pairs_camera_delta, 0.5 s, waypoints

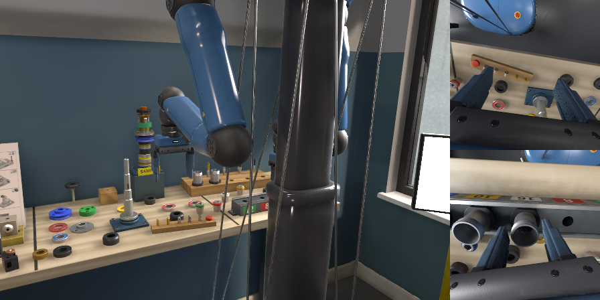R 218 129 1415, -2 97 24, -75 14 -65, 52. L -155 75 1064, -2 97 24, -89 9 -45, 94. Base. Camera 548, 2 -97 -24

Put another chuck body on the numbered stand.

R: position x=-51 y=-34 z=+20 rotation rx=-0.3 ry=-1.8 rz=-0.3 grip=+4 | L: position x=+0 y=+0 z=+0 | base forward=+0 left=+0 turn_left=+0.0
